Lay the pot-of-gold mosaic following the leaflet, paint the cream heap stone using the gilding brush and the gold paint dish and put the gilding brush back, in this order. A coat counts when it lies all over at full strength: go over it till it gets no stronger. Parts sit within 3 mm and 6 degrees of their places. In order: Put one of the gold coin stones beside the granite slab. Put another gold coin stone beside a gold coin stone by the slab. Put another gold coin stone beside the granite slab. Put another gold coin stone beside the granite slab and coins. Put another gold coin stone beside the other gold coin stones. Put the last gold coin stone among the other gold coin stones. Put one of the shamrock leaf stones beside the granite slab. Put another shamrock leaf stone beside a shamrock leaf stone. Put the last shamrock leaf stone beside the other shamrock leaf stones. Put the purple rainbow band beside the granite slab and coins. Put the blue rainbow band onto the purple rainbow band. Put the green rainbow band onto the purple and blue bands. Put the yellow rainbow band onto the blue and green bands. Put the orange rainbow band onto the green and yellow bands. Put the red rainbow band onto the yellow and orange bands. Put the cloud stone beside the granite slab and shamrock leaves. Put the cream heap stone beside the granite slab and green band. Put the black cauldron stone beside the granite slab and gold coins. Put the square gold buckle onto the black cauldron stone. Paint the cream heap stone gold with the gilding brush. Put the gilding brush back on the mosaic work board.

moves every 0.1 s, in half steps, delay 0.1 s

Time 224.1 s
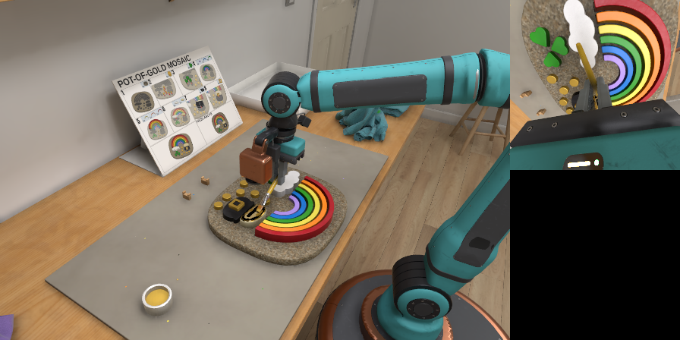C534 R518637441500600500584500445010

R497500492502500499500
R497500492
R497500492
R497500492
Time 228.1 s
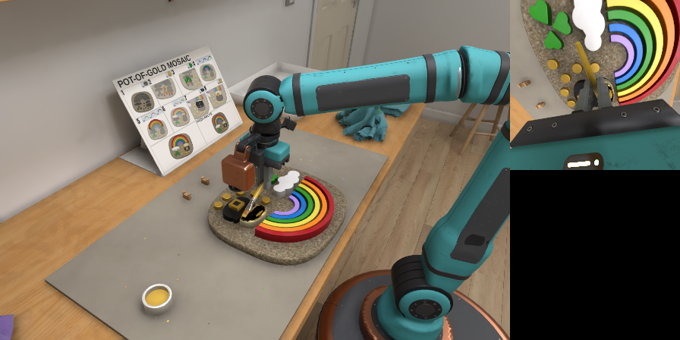C534 R509637436502600503584499445010

R503500505
R506498506
R506498506
R506498506
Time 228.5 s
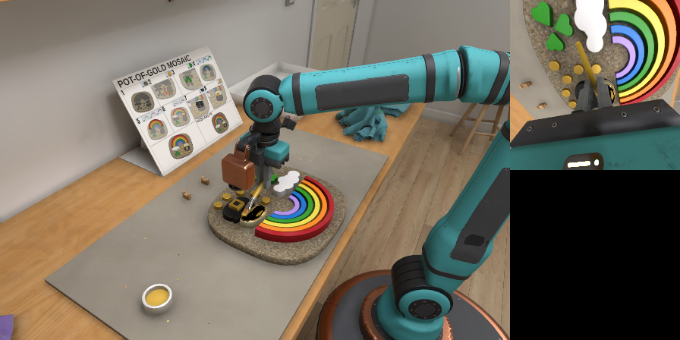C534 R509638437502600503584500445010

R506498506
R506498506502500499500
R506498506
R506498506
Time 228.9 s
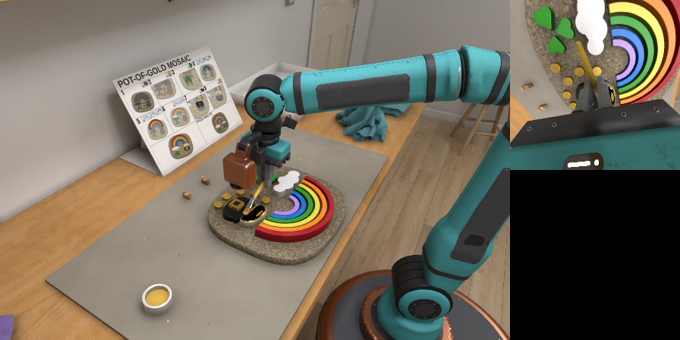C534 R510637439502600503584500445010

hold
R507500503
hold
hold
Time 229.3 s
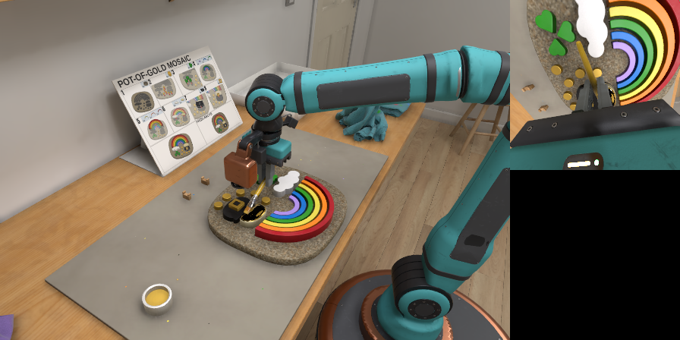C534 R510637439503600503584500445010

R502498499
hold
hold
R504498502
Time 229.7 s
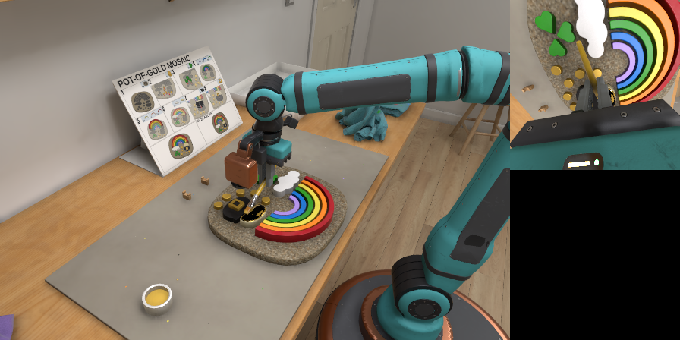C534 R510638439503600503584500445010

R505498504
R506498506503500501500
R506498506
R506498506
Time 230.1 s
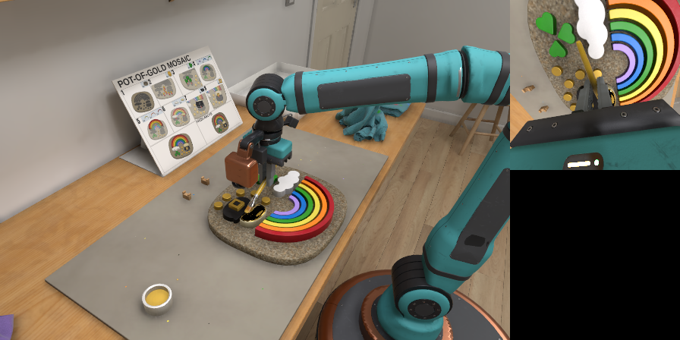C534 R511638440503600503584500445010

R506498506
R506498506
R506498506
R506498506
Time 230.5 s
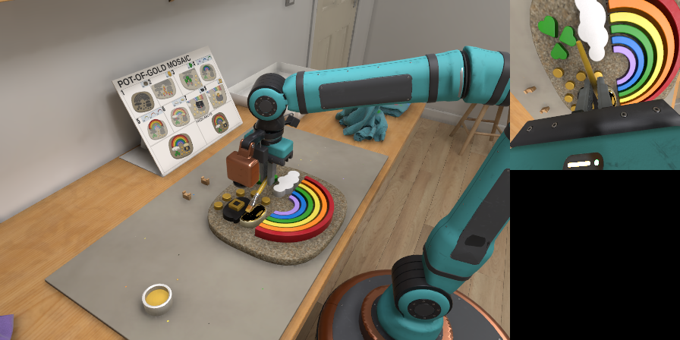C534 R511637441502600504584500445010

R506498506
R506498506502500499500
R506498506
R506498506
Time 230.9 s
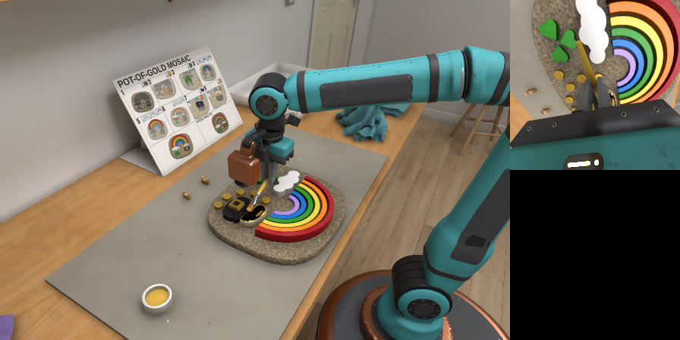C534 R512637442503600504584500445010

hold
R507500503
R507500503
R506498506
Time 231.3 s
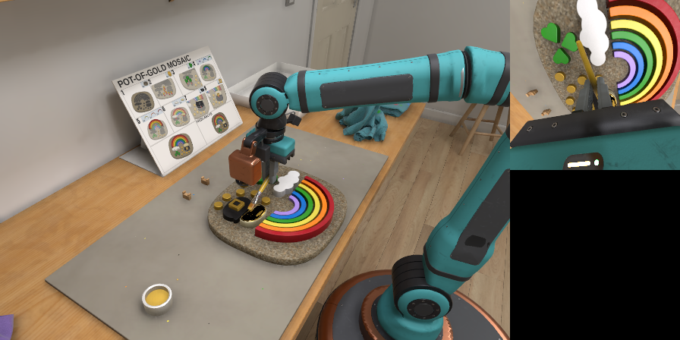C534 R513637443503600505584500445010

R506498506
R506498506
R506498506
R506498506502500499500
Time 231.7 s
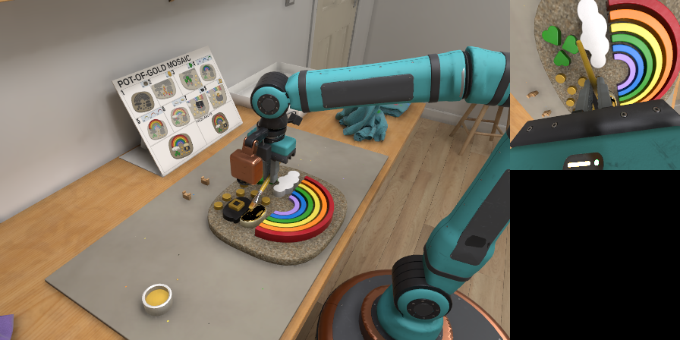C534 R513638444503600505584500445010

R506498506
R506498506
R506498506
R506498506
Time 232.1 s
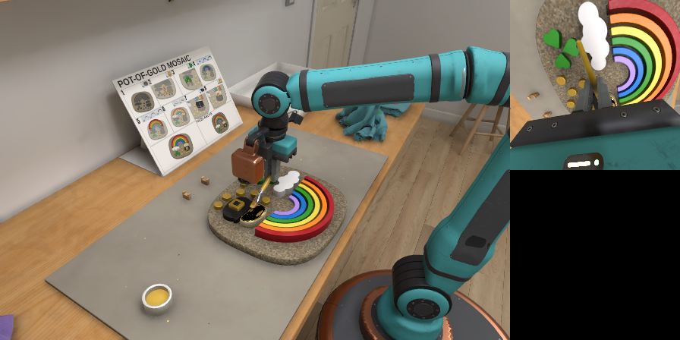C534 R514638445503600505584500445010

R505498504
R506498506
R505498504
R506498506502500499500
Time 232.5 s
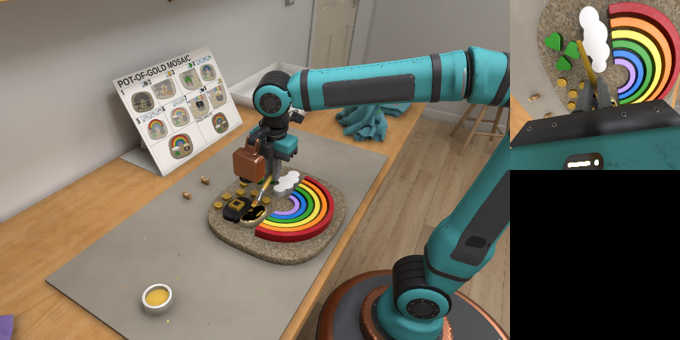C534 R515638446503600505584500445010

R505498504
R506498506
R506498506
R506498506
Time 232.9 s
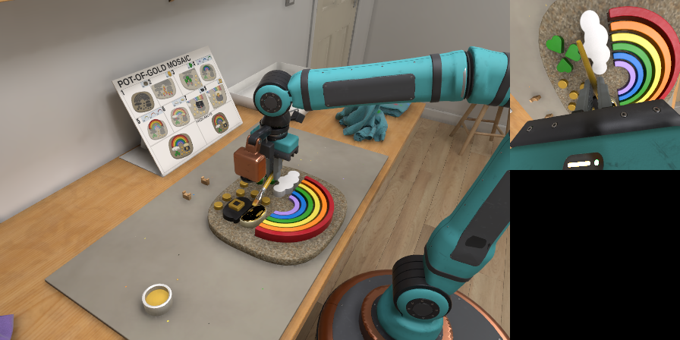C534 R515637447504600506584500445010

R505498504
R505498504
R506498506
R508498504
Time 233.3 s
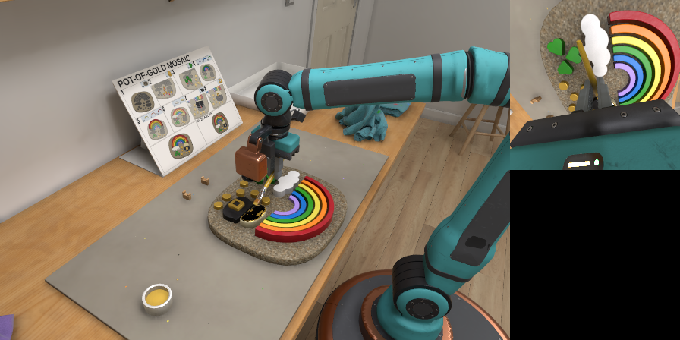C534 R516638448504600506584500445010

R509498503
R510498501
R510498501
R509498499
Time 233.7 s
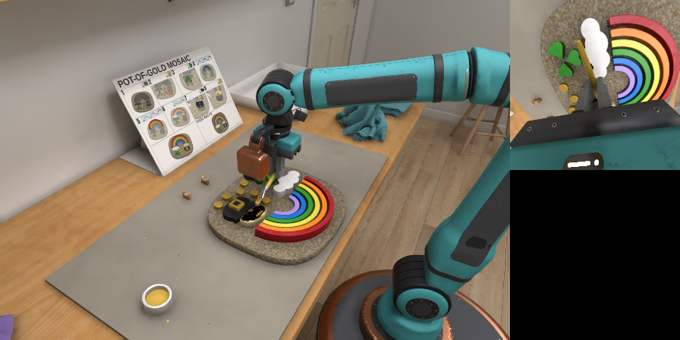C534 R517638449504600506584500445010

R511498498
R509498496502500499500
R509498496
R508498497
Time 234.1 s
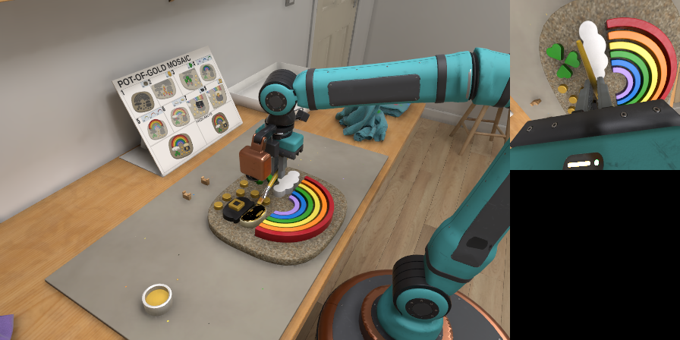C534 R519637448504600506583500445010

R509500496
R509500496
R508500494
R507498496
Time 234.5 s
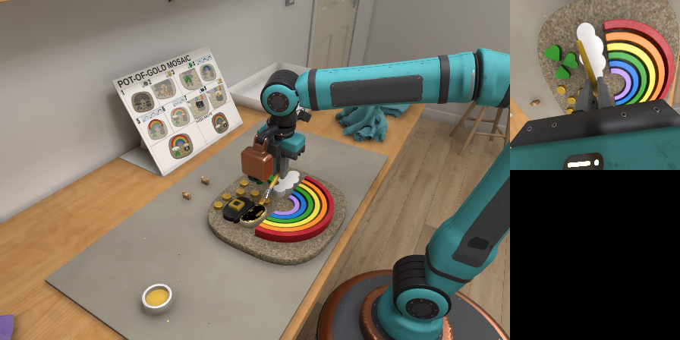C534 R520637448504600506583500445010

R506498494
R506500494
R507500493
R507500493502498499500
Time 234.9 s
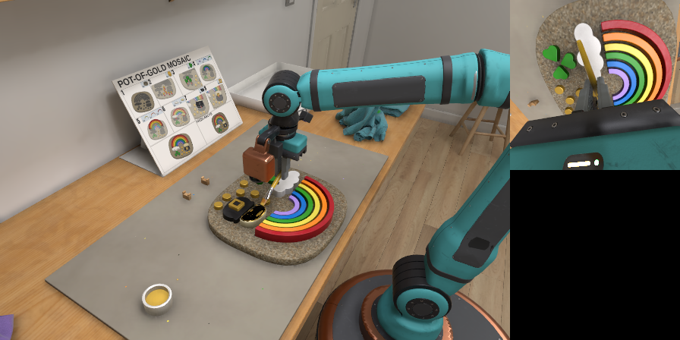C534 R521637447504600506583500445010

hold
R506498494
R504500492
R505500492
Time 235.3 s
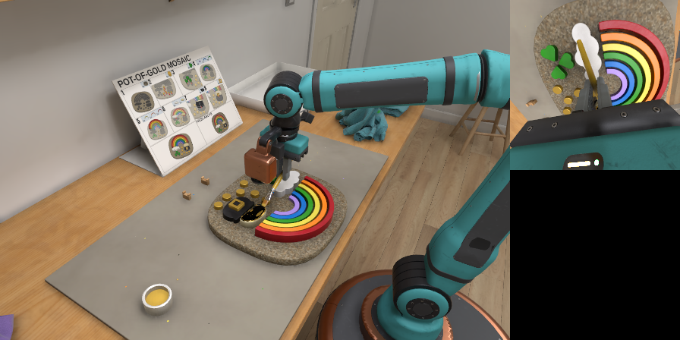C534 R521637446504600507584500445010

R505500492
R503500493
R503500491502500499500
hold
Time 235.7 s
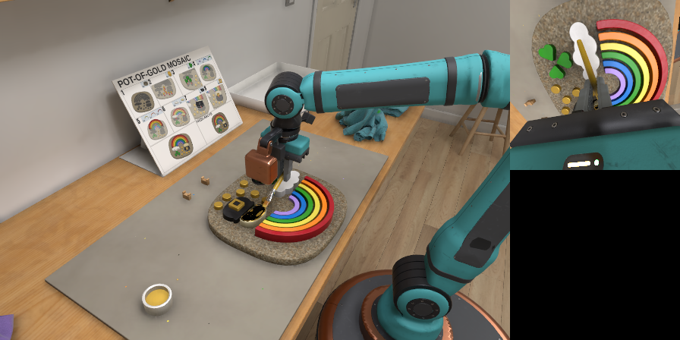C534 R522637445504600507584500445010

hold
hold
hold
R502500496
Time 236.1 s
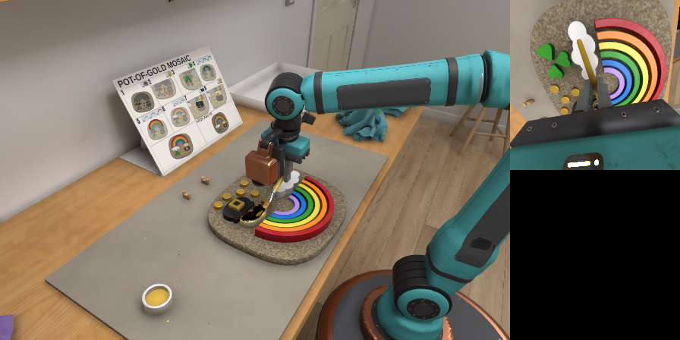C534 R522637445504600507584500445010

R501500494
R502500492
R502500492
R502500492
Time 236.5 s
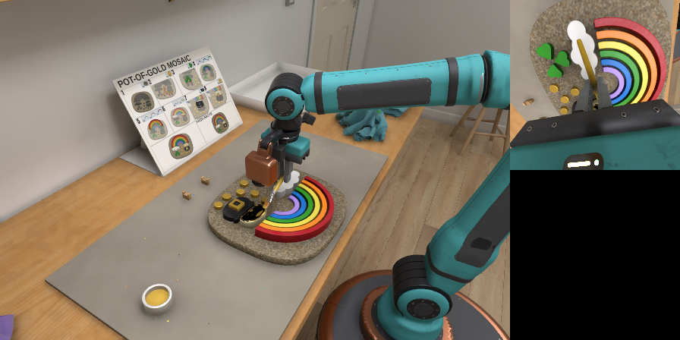C534 R522637444504600507584500445010

R500498493
R500498493
R499498491502500499500
R499500491
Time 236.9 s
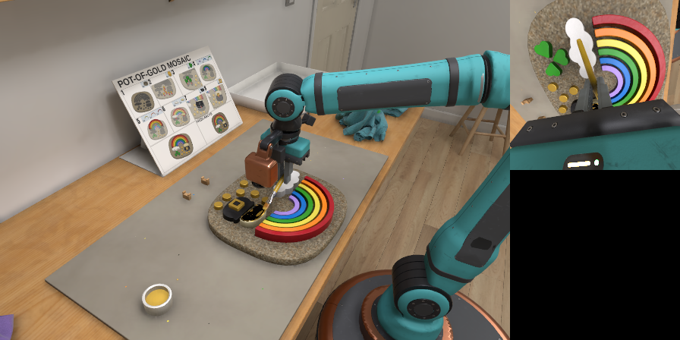C534 R522637443505600508584500445010

R499500491
R500500493
R498500494
R498500494
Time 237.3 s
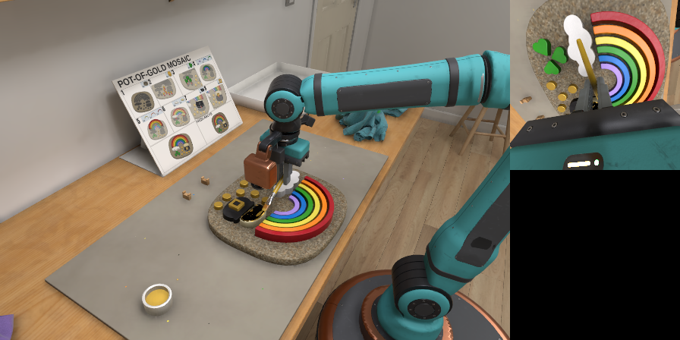C534 R521637442505600508584500445010

R497500492502500499500
R497500492
R497498492
R497498492
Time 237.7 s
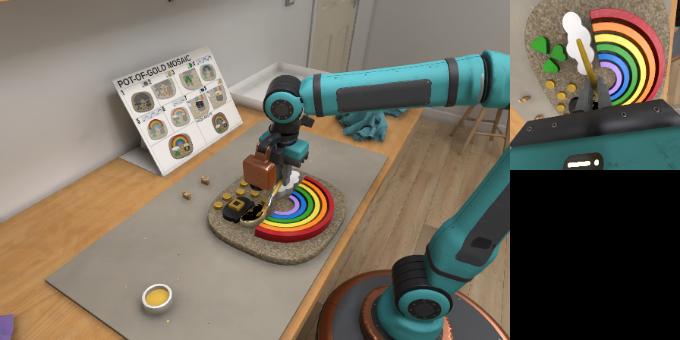C534 R521637441505600508584500445010

hold
R498500494
R498500494
R497500492
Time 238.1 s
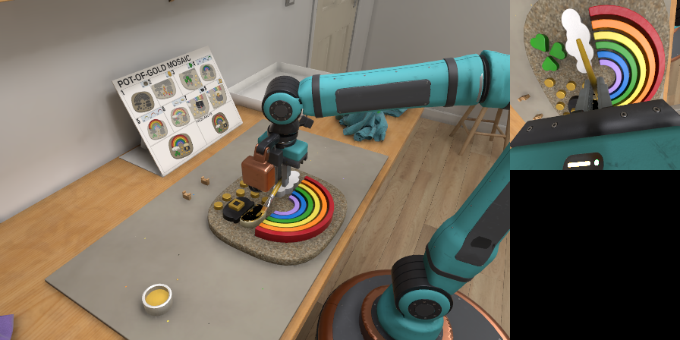C534 R520637440505599508584500445010

R497498492502500499500
R497498492
R498500494
R498500494
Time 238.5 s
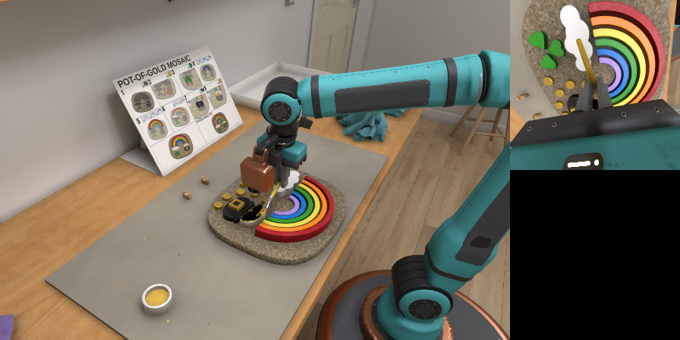C534 R520637439506599509584500445010

R498500494
R497500492
R497500492
R496500493
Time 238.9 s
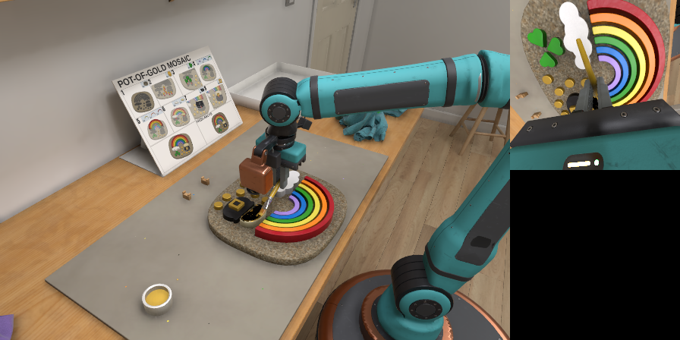C534 R519637438506599509584500445010

R496498493502500499500
R496498493
hold
R498500494
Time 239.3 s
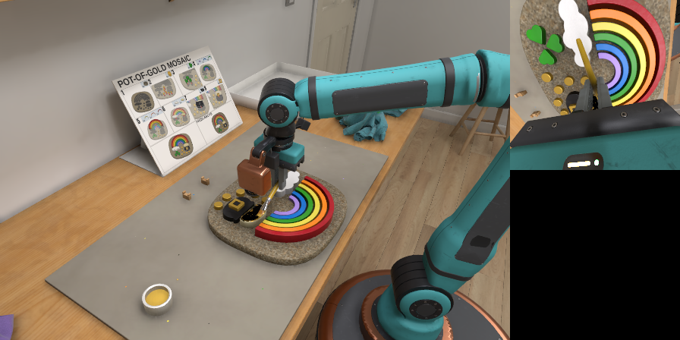C534 R518637437506599509584500446010

R498500494
R497500492
R497500495
R497500495
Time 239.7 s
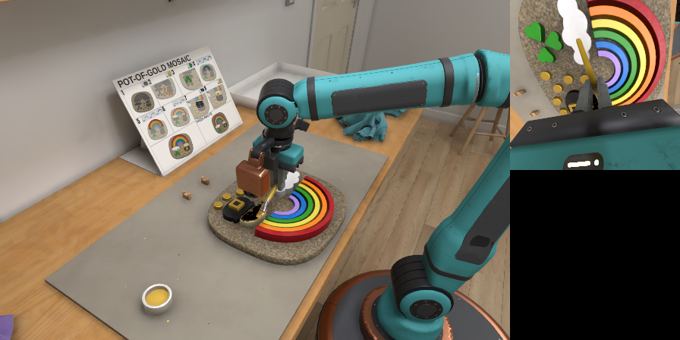C534 R518637436506599509584500446010

R497500495
R496500493
R496500493
R495500496502500499500
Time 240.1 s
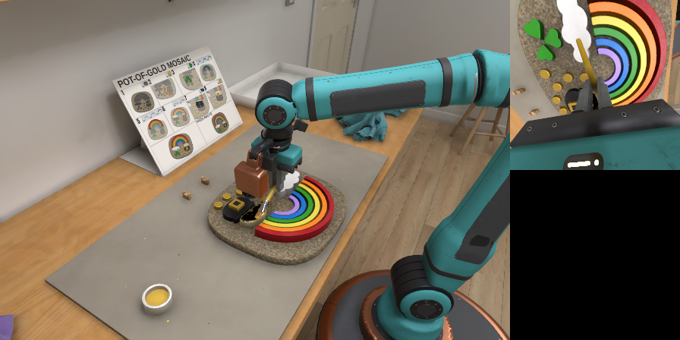C534 R517638435506599509584500446010

R495500496
R495500496
R495500496
R493500497
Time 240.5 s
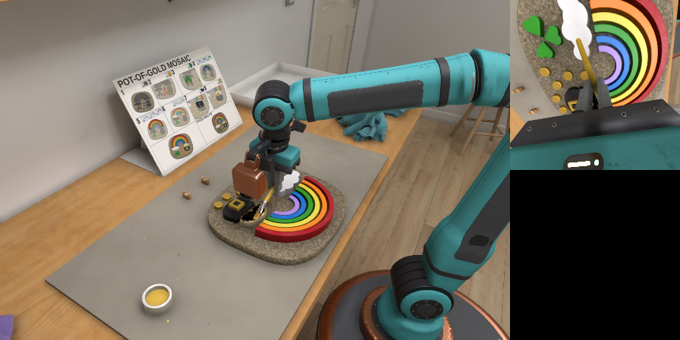C534 R516638434507599509584500446010

R494500499
R494498499503502501500
R494498499
R493498497
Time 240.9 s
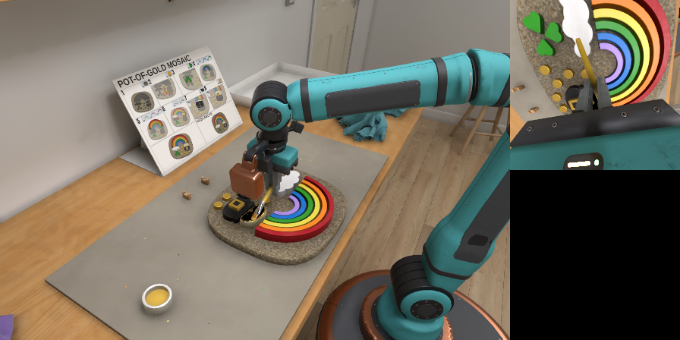C534 R515638434507599509584500446010

R493500497502500499500
hold
R497498499
R496498501
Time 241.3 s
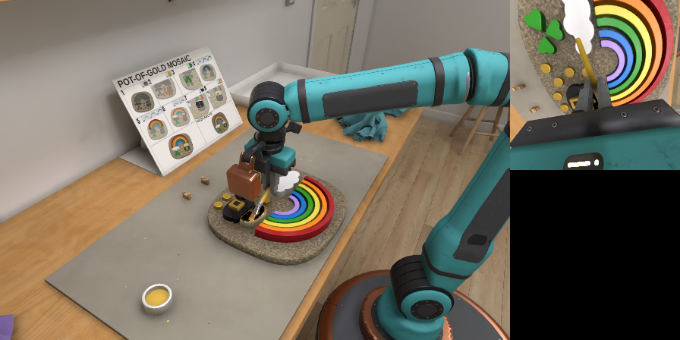C534 R513638434507599510584500445010

R494498502
R494498502
R496498501
R496498501
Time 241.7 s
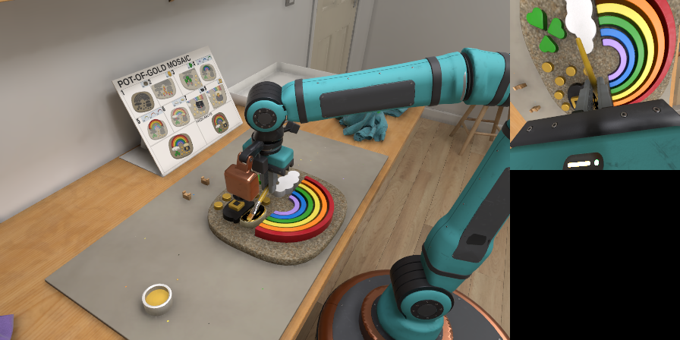C534 R512638434507599511584500445010

R496500501
R497500502
R497498502
hold
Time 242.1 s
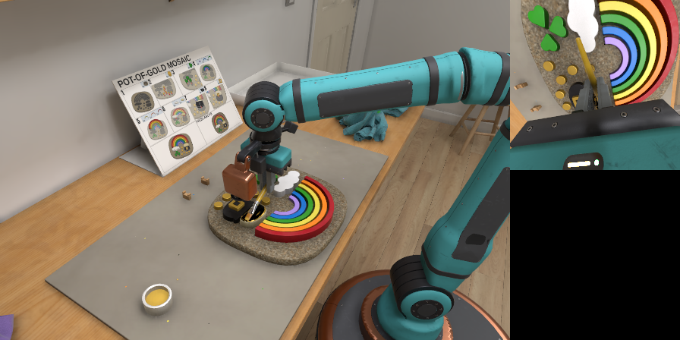C534 R511638434507599510584500445010

hold
hold
R500498500
R497498502
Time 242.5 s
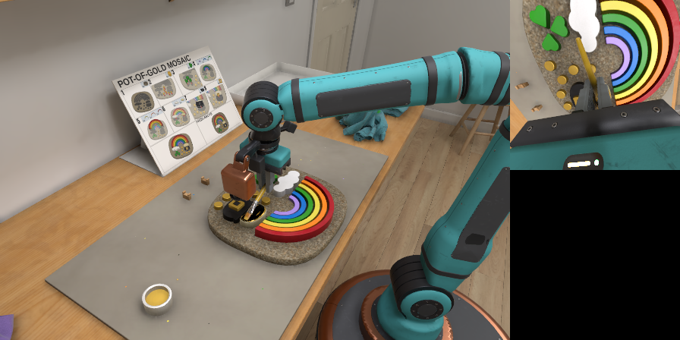C534 R511638434507599511584500445010

R495498503502500499500
R495498503
R498498504
R498500504
